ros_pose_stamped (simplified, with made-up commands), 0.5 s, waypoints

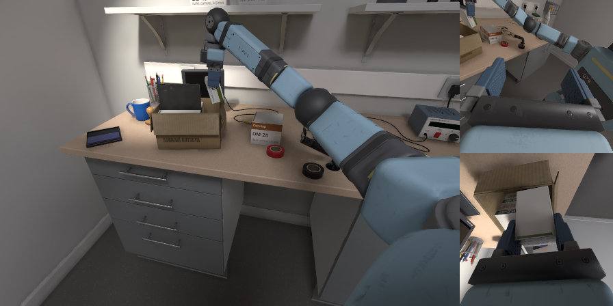R 736 -525 1238, 9 8 -99, -78 63 -2, 53. L 546 32 1359, -33 -94 -8, -94 32 13, 94. Camera 134 -60 1410, 63 -57 -53, -67 -74 0
right_pose: {position: {x: 0.7359, y: -0.5247, z: 1.2379}, orientation: {x: -0.433, y: 0.900, z: 0.015, w: 0.055}}
right_gripper: {position: 0.0527}
left_pose: {position: {x: 0.5463, y: 0.0323, z: 1.3592}, orientation: {x: 0.461, y: -0.572, z: 0.356, w: 0.577}}
left_gripper: {position: 0.0940}

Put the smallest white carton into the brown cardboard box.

right_pose: {position: {x: 0.7610, y: -0.5207, z: 1.2297}, orientation: {x: -0.428, y: 0.902, z: 0.016, w: 0.055}}
right_gripper: {position: 0.0502}
left_pose: {position: {x: 0.5465, y: 0.0320, z: 1.3593}, orientation: {x: 0.461, y: -0.572, z: 0.355, w: 0.577}}
